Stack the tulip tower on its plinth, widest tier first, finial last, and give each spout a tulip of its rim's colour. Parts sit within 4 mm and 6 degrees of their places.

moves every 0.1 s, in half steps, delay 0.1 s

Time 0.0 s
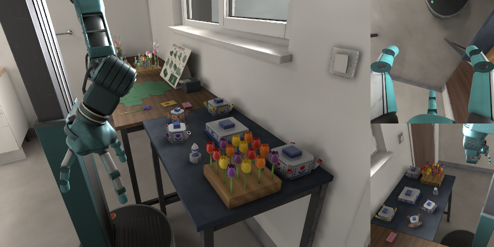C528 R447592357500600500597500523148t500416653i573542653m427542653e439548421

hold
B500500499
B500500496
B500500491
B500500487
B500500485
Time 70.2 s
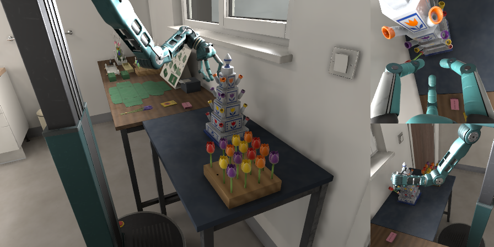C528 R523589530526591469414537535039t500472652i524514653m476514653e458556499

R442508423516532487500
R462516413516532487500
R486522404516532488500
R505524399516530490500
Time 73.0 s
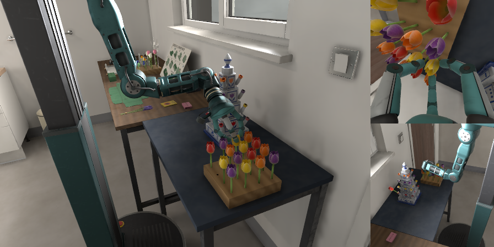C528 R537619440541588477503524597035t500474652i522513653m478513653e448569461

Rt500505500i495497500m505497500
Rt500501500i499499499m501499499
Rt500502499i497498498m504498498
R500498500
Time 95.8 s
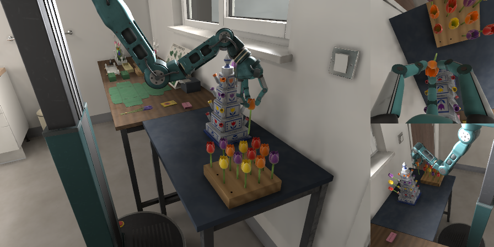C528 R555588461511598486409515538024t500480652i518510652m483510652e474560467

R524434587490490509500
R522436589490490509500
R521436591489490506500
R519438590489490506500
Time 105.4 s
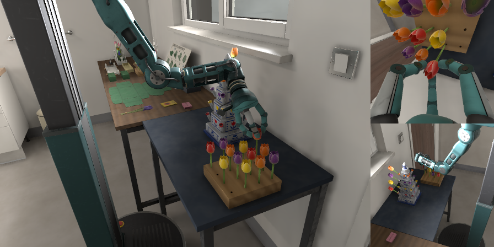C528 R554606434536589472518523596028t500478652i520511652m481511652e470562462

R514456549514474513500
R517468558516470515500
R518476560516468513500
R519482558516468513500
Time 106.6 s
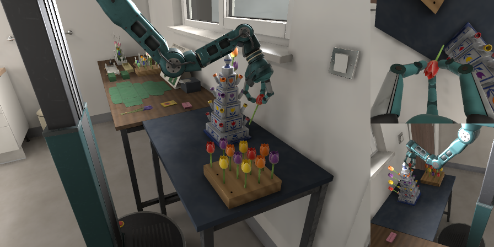C528 R565593469514597519449491586028t500479652i520511652m481511652e485553466

R529504545515466505500
R529506543516466503500
R528508541516466503500
R526510537514468500500
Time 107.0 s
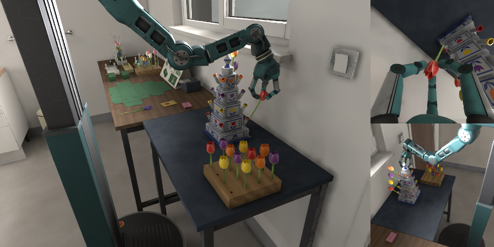C528 R571594480504595532429480568028t500479652i520511652m481511652e492547466

R521508530512476500500
R513506520508484499500
R505502509504492499500
Rt500501500i498498499
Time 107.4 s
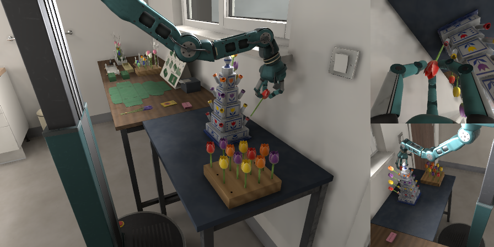C528 R576596487496591541418474550028t500479652i520511652m481511652e498541466

R500500500
hold
hold
R500502502497498504500
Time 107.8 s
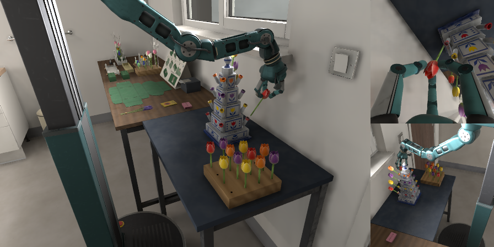C528 R576596487496591541418474550028t500478652i519511652m481511652e498541466

R497504504495496507500
R495508505495496505500
R493514505497498504500
R487524504
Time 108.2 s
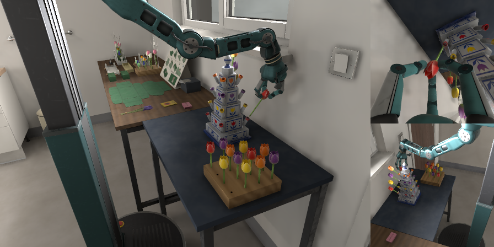C528 R575598488492592538417472549027t500478652i519511652m481511652e500539467

R485530506
R485532508
R487528506
R491526503501500504500
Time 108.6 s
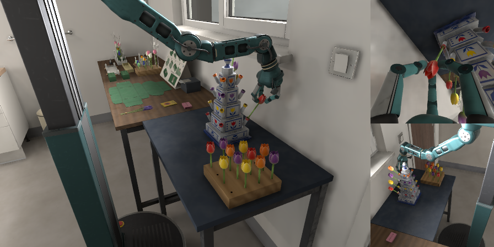C528 R572603489491592538418472549027t500478652i519511652m481511652e498541467

R498520502503500507500
R502510498
hold
hold
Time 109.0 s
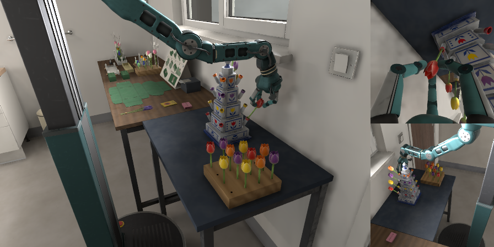C528 R572608489488591539418469549027t500478652i519511652m481511652e499539467

hold
hold
R500500502
R500500502
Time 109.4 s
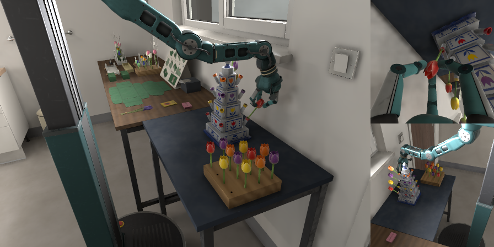C528 R571607489489591539418469549027t500478652i519511652m481511652e499540467

R498500502
R498500502
hold
hold
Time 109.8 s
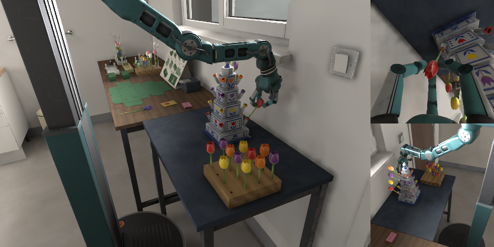C528 R571607490489591539418469549027t500478652i519511652m481511652e498540467

hold
R500500500i500499500m501499500
Rt500499500m501500500
Ri501501500m499501500
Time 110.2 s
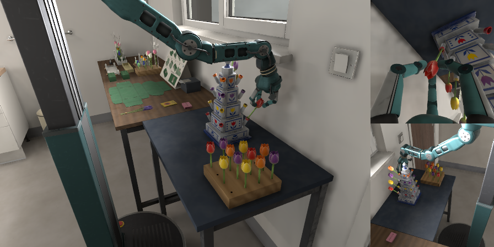C528 R571607490489591539418469549028t500478652i519511652m481511652e498540467

Rt500498500i502501500m498501500
Rt500498500i503502500m498501500
Rt500497500m498501500
Ri501501500m498501500
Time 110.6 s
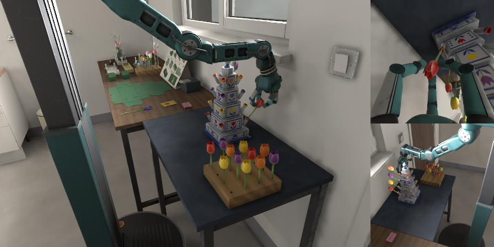C528 R571607490489591539418469549031t500476653i521512652m480512652e498540467

Rm498501500
R500492498t500498500i502501500m497502500
R501480492
R503466482
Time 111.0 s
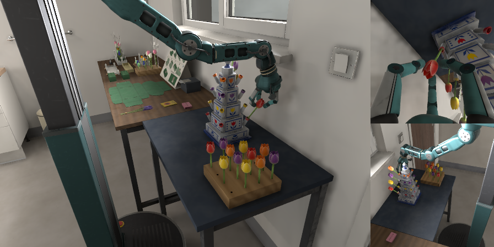C528 R571607490489591539418469549036t500474653i522513652m477513652e498540467

R503452472
R495454455500502498500
R481472432499504494500
R469490416497506491500
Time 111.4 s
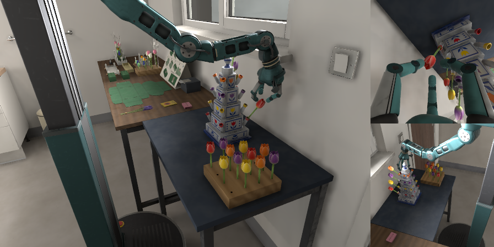C528 R571598483490591539418470549039t500472653i524514652m476514652e497542464

R463502407496508489500
R460508402496508489500
R458512400496508487500
R460512402494508487500
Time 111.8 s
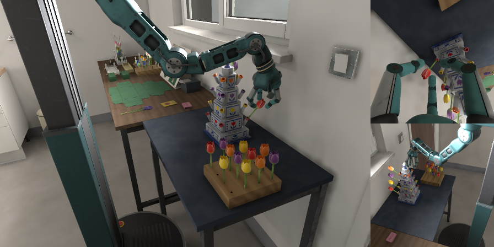C528 R564597463499593537419478555039t500472653i524514652m476514652e485553456

R457512404494510489500
R455512405494510489500
R455514405494510489500
R455514405492510488500
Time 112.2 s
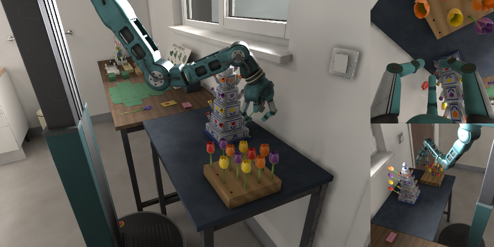C528 R553600439513594532422489562039t500472653i524514652m476514652e470561448

R455512405490512488500
R455514405489514490500
R455516405489514490500
R454522411489514490500
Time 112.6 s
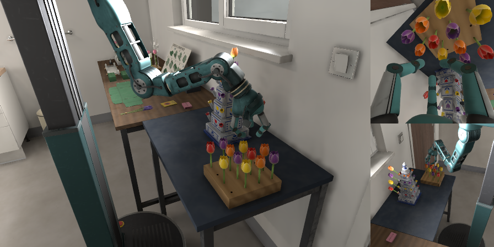C528 R544603418523594524428500569039t500472653i524514652m476514652e459565445

R457526418489514492500
R466524434491510494500
R479520458493508495500
R489512478
